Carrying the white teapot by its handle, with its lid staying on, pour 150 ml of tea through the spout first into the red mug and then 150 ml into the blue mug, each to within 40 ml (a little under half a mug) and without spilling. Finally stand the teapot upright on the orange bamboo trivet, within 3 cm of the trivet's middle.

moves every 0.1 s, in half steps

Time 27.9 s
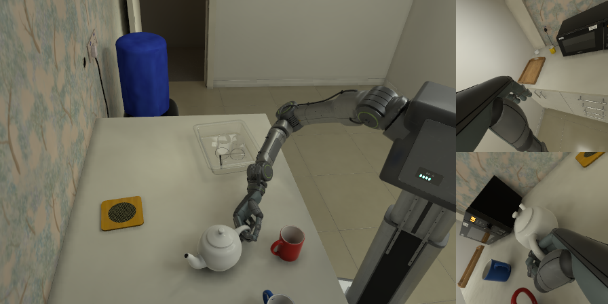C538 R537730437540520411412536468000t520560639i527570646m507567644r488551567l474550560e578695568 L705616315500600500559500581114t518513647i525376648m505376649r485375645l467377622e798560375

Rt501508498i499489498m500494499r500501498l500501499
R503498501t500502501i500492499m500498501r500501497l500501498
Rt498479508i502505503m500508505r500497508l501497507
R504498503501500502500t497478508i502506503
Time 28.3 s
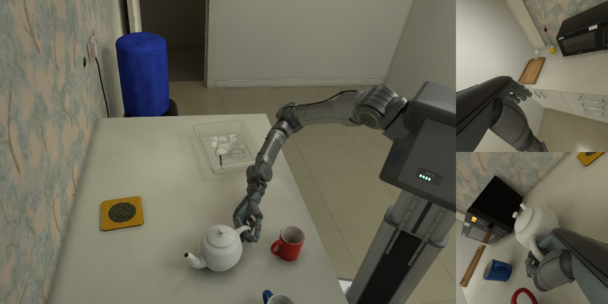C538 R537730437541519411412536468001t519551644i528571648m507569647r488549569l474548563e579695568 L705616315500600500559500581114t518513647i525376648m505376649r485375645l467377622e798560375

Rt497480506i502507502
Rt499492502i501504501r500500503
R501496502r500500502l500500502
Ri500499500r500500502l500500502
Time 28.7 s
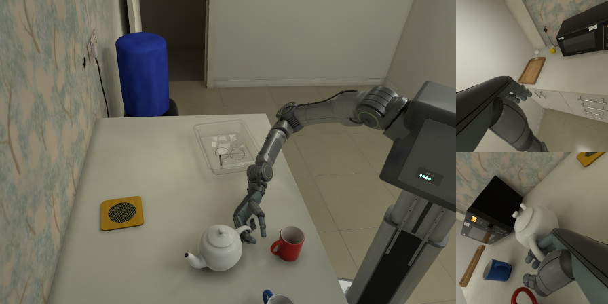C538 R538730437540519411412536468020t518537648i529576650m507573649r488548575l474547568e579695568 L705616315500600500559500581114t518513647i525376648m505376649r485375645l467377622e798560375

Ri500498499r500500502
Rt517507500i501512501m500507503r500500502l501499501
Rt545526490i505546497m501534507r500498518l501497507
Rt558547472i508577481m500570499r496527557l497507535
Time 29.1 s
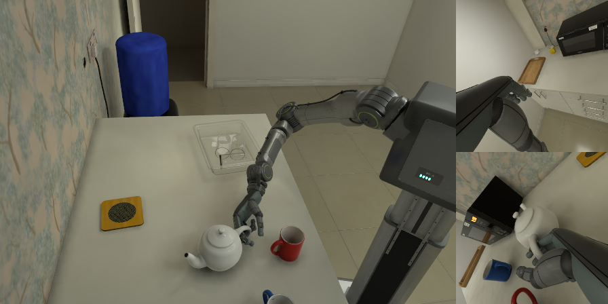C538 R538729437540519411412536468029t549551645i531601651m508594655r489546587l475545573e579695568 L705616315500600500559500581114t518513647i525376648m505376649r485375645l467377622e798560375

Rt543562455i501573471m498585482r489587560l485549554
Rt506565447i503556469m497570470r490621522l474592530
Rt488543465i498531479m497537476r495594488l479591498
Rt490518485i499514489l493549484
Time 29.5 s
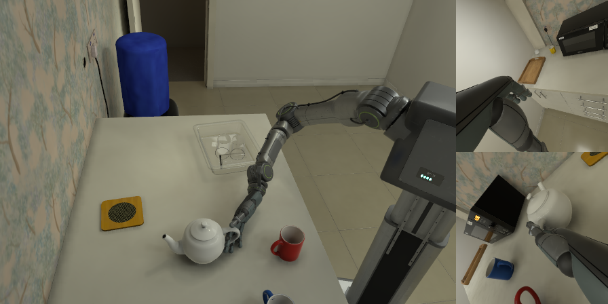C538 R538728436542519411412535466030t571621590i533663624m507675629r478663625l458631616e578695567 L706616315500600500559500581114t518513647i525376648m505376649r485375645l467377622e798560375

Rt497500502i499485508m497499501r502506495l495511493
Rt501486514i495422515m498447523r502480513l496495502
Rt492474524i492390478m499388502r506414514l501457511
Rt477464526i493410443m499380450r509384470l511420489
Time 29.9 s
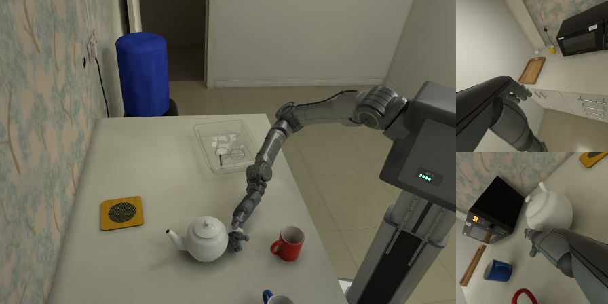C538 R537730437541520411412535468000t566603609i526568625m507594646r480609644l460609624e578695567 L705616315500600500559500581114t518513647i525376648m505376649r485375645l467377622e798560375

Rt473473517i497460439m499424428r509409433l514419454
Rt480481509i499495466m500479445r505463433l506454443
Rt492494502i500503488m501498475r500497461 L507500501
R506496495t498497500i500504495m501500486r499502482l505501490
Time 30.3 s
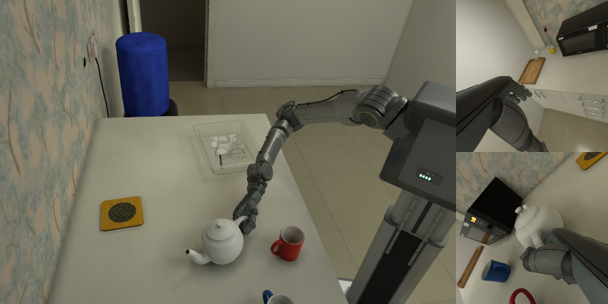C538 R537730438539521410411534469000t542580621i525546575m505549582r489548572l473544568e579695568 L705616316500600500559500581114t518513647i525376648m505376649r485375645l467377622e798560375

Rt499498500i500505497m502500489r499500488l502501496
Rt499497500i500504498m502500489r498501493
R504498500496496497500i500504498r498501496l500500498 L503498501
R507496501494494501500i500505499m502499491l500500499
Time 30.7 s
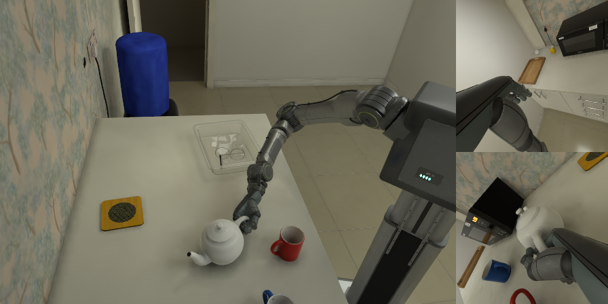C538 R537729438540521410411533468000t542578621i524548572m506550577r488549562l474544566e579695568 L705616315500600500559500581114t518513647i525376648m505376649r485375645l467377622e797560375

R507492501490492503500t499500500r499499499 L504498503
R507488501489490505500i500505500r499498500
R508486503488488506500i500505501m502498491r499498501
R506484504487488509500r499498502
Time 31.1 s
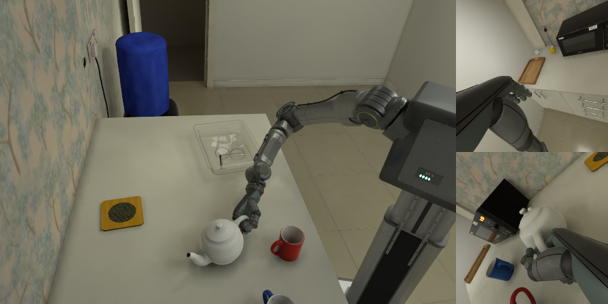C538 R538728438543518411411527463000t542577621i525550572m506550576r488547562l474544565e579695568 L705616315500600500559500581114t518513647i525376648m505376649r485375645l467377622e798560375

R506484504485486510500i500504502r499498504
R505482502484484513500i500504503m502497491r499498505
R504478503481482516500i500504503r499499506
R504472503480478519500i500503503r500500507 L504500500
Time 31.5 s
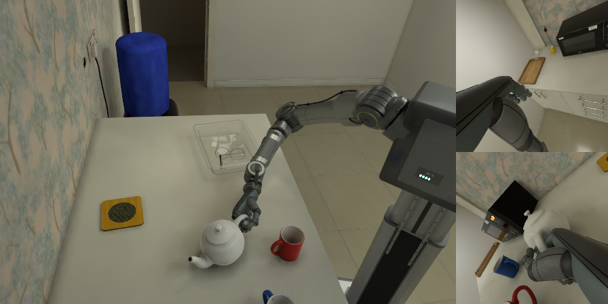C538 R538726439548514414413519454000t541577621i525552575m507551576r488543562l474544565e578695568 L705616316500600500559500581114t518513647i525376648m505376649r485375645l467377622e798560375

R503466505478474523500m501496491r500500508
R503460505478468523500m501495490r500501509
R501454506482464522500i499501501m501495490r499503510
R499448507486462521500i499499499m501495490r499504511
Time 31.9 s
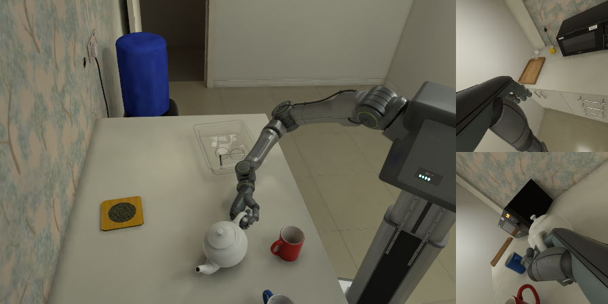C538 R538721440561511421421508440000t541578621i525554578m507550577r488540562l474544565e574693566 L705616315500600500559500581114t518513647i525376648m505376649r485375645l467377622e798560375

R496446506492460520500i498499498m501494490r499505512
R495450507494462519500i498498497r500506513
R494458505497468515500r500507513
R497468504496476513500i499498497m501495489r500507514
